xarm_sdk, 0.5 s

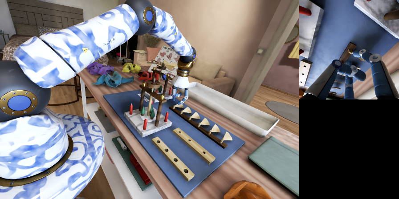R 652 114 72, 0 0 -100, 100 4 0, 31, tips 0 29 102, 18 10 146, -18 10 146. Base. Camera 129 -324 408, 54 70 -47, 82 -55 14
arm.set_servo_cartesian([652.2, 114.2, 72.0, -179.8, 0.0, 92.3])
arm.set_gripper_position(184)
arm.move_thumb(0.0, 28.6, 101.8)
arm.move_index(17.9, 10.1, 146.2)
arm.move_middle(-18.1, 10.5, 146.2)
base.move(0.0, 0.0, 0.0)

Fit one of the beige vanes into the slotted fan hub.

arm.set_servo_cartesian([653.3, 114.3, 63.1, -180.0, 0.0, 92.4])
arm.set_gripper_position(183)
arm.move_thumb(0.0, 28.2, 102.3)
arm.move_index(17.8, 10.0, 146.2)
arm.move_middle(-18.6, 11.2, 146.1)
